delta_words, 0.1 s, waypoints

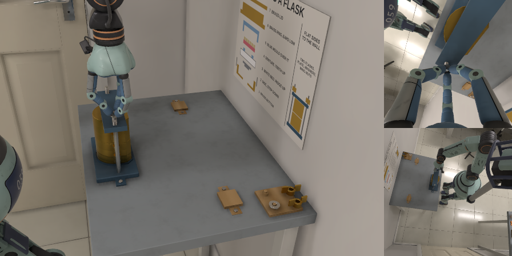R -153 419 749, 1 100 -1, 96 0 28, 9, tips 0 -14 146, 10 6 146, -11 5 146. Base. Camera 605, 1 53 85, 100 -3 0

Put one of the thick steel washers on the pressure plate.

R down 3 near 1 tipaway 0 close 9t500507497i490495495m510496495 B500500500
